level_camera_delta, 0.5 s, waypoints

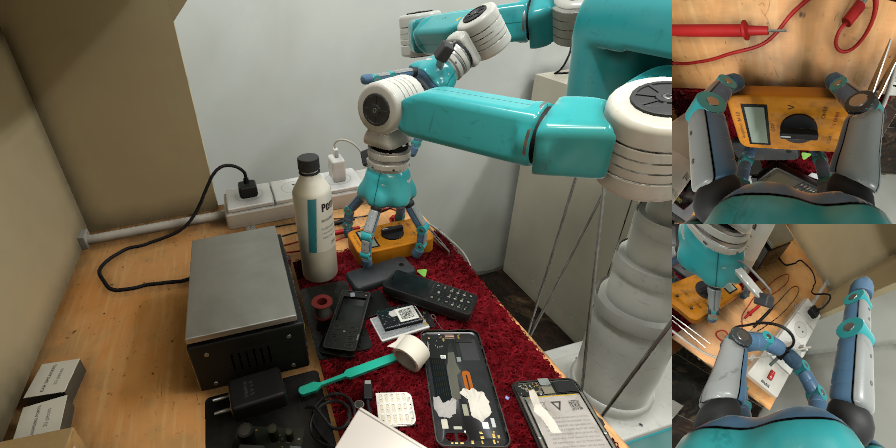R 74 240 718, -77 53 -34, -40 0 92, 2, tips 0 -7 111, 84 0 118, 0 8 111, -83 0 119. L 49 385 567, -6 100 -3, 49 6 87, 107, tips 0 62 123, 60 0 123, 0 -59 123, -53 0 123. Camera 411, -4 52 85, 100 7 0

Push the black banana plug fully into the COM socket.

R500500500500500501498t500512489i501500500m500480483r499500500 L500502501501500499474t500470498i461500497m500541495r540500492
